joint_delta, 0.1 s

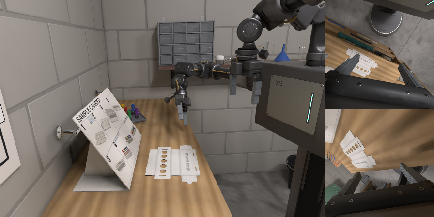R joints 79 83 -70 124 -66 25 -10, 402 -358 88, 13 59 -79, -48 -66 -57, 110. L joints 145 1 -93 112 -61 49 -147, 315 -25 289, 0 0 -100, 0 100 0, 110. Torso joints 605. Camera 767 584 483, -25 -92 -31, -96 27 -3

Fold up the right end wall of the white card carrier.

R591439413521510475331500 L498499501502501497503500 T502
